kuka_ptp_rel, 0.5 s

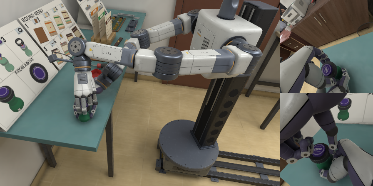R joints 74 -3 -84 56 37 -37 105, 711 206 14, 14 73 -67, 98 -19 0, 24, tips 13 20 124, 17 73 126, 6 45 63, -10 43 56, -22 42 51. L joints 93 8 -95 37 63 -107 115, 711 213 71, 0 0 -100, 1 -100 0, 46, tips 15 -14 125, 24 -75 126, 7 -76 127, -10 -40 66, -21 -39 59. Torso joints 602. Base. Camera 650 791 599, -21 -75 -63, -97 22 7

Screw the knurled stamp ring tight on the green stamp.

R: PTP_REL {A1 0.00, A2 -0.01, A3 0.00, A4 -0.11, A5 0.11, A6 0.08, A7 -0.09}
R: GRIP(8.7)
L: PTP_REL {A1 1.87, A2 16.73, A3 -2.02, A4 30.13, A5 -3.71, A6 18.31, A7 -21.92}
L: GRIP(28.8)
L: SET_thumb({thumb_x 2.7, thumb_y -31.6, thumb_z -11.4})
L: SET_index({index_x -1.9, index_y 14.5, index_z -3.9})
L: SET_middle({middle_x -0.8, middle_y 13.7, middle_z -6.5})
L: SET_ring({ring_x 0.0, ring_y 0.0, ring_z -4.4})
L: SET_little({little_x 0.6, little_y -0.9, little_z -3.3})
